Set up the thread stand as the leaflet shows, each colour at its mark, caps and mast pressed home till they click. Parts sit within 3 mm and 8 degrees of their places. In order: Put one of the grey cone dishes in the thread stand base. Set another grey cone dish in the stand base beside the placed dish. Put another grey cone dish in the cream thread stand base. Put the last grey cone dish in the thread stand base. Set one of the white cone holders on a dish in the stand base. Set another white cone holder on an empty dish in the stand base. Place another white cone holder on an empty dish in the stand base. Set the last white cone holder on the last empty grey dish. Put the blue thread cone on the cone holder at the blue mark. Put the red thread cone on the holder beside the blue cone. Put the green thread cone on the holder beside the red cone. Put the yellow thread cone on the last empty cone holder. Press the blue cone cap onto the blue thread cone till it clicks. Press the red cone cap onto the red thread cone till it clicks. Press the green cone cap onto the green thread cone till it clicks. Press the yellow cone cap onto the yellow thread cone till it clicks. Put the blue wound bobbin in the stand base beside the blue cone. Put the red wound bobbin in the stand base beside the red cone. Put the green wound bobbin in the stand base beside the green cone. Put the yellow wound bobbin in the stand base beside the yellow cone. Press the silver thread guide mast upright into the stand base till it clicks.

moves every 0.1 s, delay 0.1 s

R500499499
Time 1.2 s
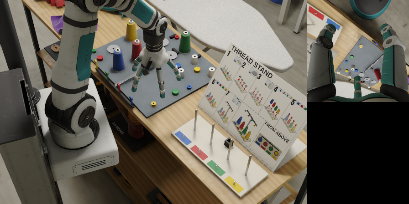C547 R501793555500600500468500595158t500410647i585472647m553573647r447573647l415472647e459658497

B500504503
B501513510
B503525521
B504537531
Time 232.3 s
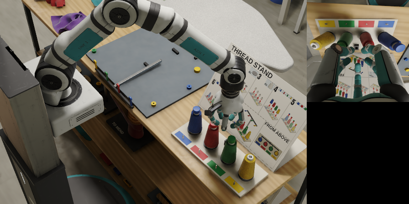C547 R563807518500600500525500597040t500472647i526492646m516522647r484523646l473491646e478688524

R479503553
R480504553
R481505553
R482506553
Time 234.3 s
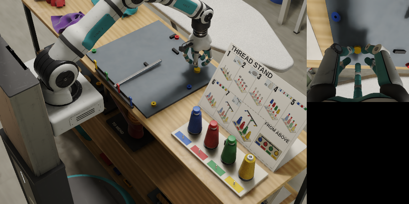C547 R549833622500600500526500597040t500472647i526492646m516522647r484523646l473491646e482710573

hold
hold
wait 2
R500499498
R501499498
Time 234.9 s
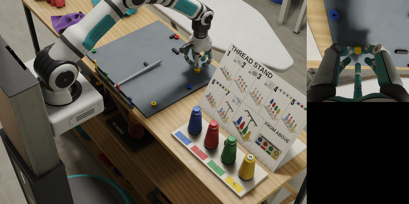C547 R549834622500600500526500597040t500472647i526492646m516522647r484523646l473491646e482710573

hold
hold
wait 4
R498505498
R497512498
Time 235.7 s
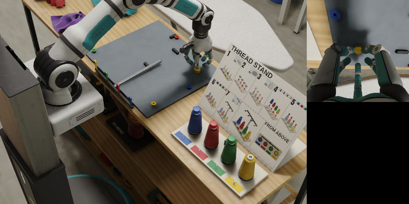C547 R549834622500600500526500597040t500472647i526492646m516522647r484523646l473491646e482711573

R498518498
R499519499
R500515499
R500510499
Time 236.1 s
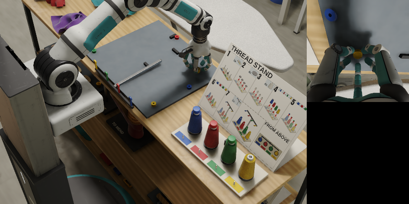C547 R548841622500600500526500597040t500472647i526492646m516522647r484523646l473491646e484714574

R500504499
R499501498
hold
Rt500503500i497501500m498497500r501498500l503501500
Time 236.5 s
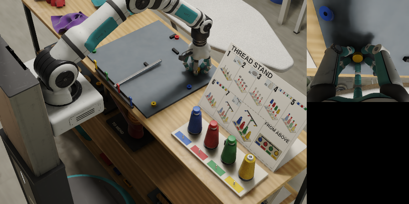C547 R548844621500600500526500597040t500472647i526492646m516522647r484523646l473491646e485716575

Rt500505500i496501500m497495500r502497500l504501500
Ri496501500
Rt500505500i496501500m497495499r502497500l504502500
Rt500505500i496501500m496495499r502497500l504502500
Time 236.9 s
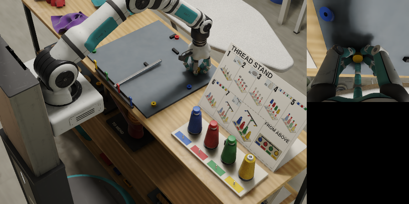C547 R548844621500600500526500597032t500477647i523493646m514518647r485520646l476492646e485716575

Rt500505500i496502500m497496500r502497500l504502500
Rt500505500i495502500m497496500r503496500l504501500
Rt500499500i495502500m500501500l500499500
Ri495501500r500501500
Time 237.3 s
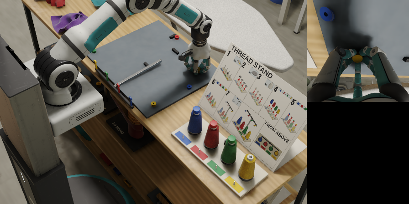C547 R548844621500600500526500597025t500480647i519494647m512516647r487518647l479493647e485716575

Rt500505498i496501498m496494497r503496498l506502498
Rt500511495i489503493m492488493r507490494l513504494
Rt500512495i487504492m491487493r509488493l515505493
hold
Rm491488492
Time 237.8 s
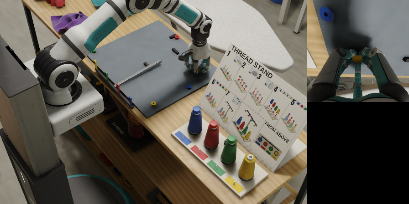C547 R548844621500600500526500597023t500481647i517495646m511515647r488517646l480494647e485716575

Rt500511495m491487492l514504493
Rm490487492r508488493
Rt500511494m490487491r509488492l515505492
R500494499t500512494i487504492m490486491
R499486499r509487492
R497475493i486505492l516505491
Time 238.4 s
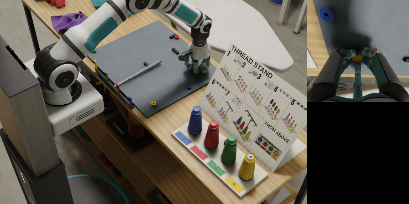C547 R548843621500600500526500597022t500482647i517495646m511515647r488517646l480494647e484715575

R492464484t500512493m489485490r510487491
R489460472t500513493l517505491
R488464461r510486491
R492471453t500514493i484505491m488483489r511485490l518506490
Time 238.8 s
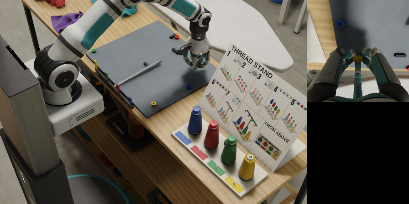C547 R546830615501600501526499597022t500482647i517495646m511515647r488517646l480494646e479704569

R497476448
R501480446
R505483445m487483488
R508485445
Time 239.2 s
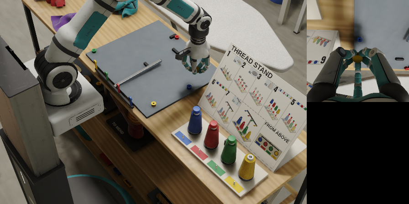C547 R544819591500600501526499597022t500482647i516495646m511515647r488517646l481494646e474690554

R510487445
R512488446
R514489446
R515490446
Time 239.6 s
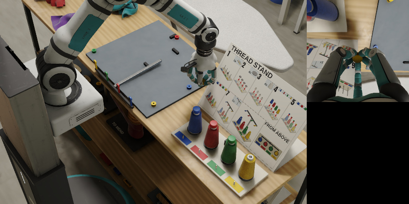C547 R548814571500600501526499597022t500482647i516495646m511515647r488517646l481494646e473687546

R516491446
R517491447
R518491447499499500500t500514492i485505491l519505489
R519491448
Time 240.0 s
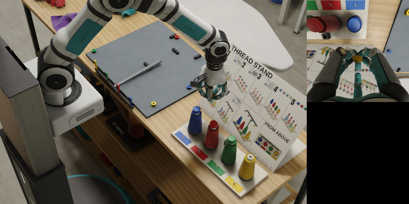C547 R556810548500600501526499597022t500482647i516495646m511515647r488517646l481494646e475686536

R519491448
R520492448
R520493448
R521493448
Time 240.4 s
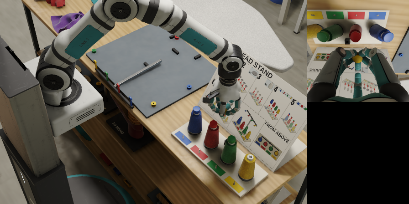C547 R566806523500600500525500597022t500482647i517495646m511515647r488517646l481494646e480690525

R522494449
R522496449i486505492
R522498449
R521501452
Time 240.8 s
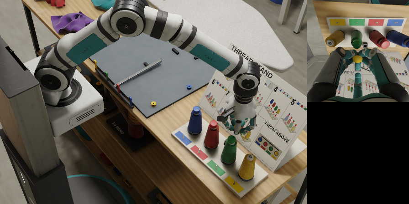C547 R574805504500600500525500597022t500482647i517495646m511515647r488517646l481494646e485696518

R518506459
R513509471
R507510484
R501507493
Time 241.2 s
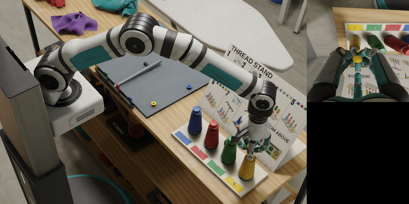C547 R583807486500600500525500597022t500482647i517495646m511515647r488517646l481494646e491706510

hold
hold
R499499501
hold
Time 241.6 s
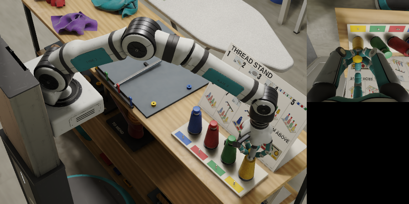C547 R583809484500600500525500597022t500482647i517495646m511515647r488517646l481494646e492708509

hold
hold
R498498502i487504493m487482487l518506489
hold
hold
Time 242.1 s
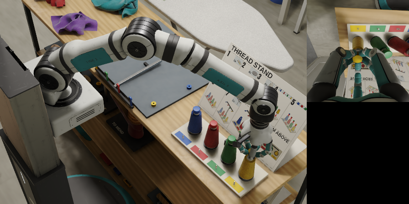C547 R583809485500600500525500597022t500482647i517495646m511515647r488517646l481494646e492707509

hold
hold
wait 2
R499502500
R499506500
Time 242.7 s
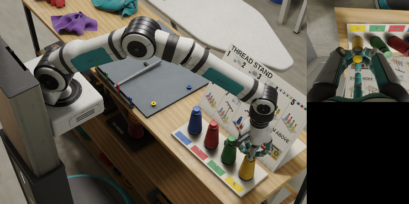C547 R583810485500600500525500597022t500482647i517495646m511515647r488517646l481494646e492708509

R499508500
R498508501
R498507501
R498505500
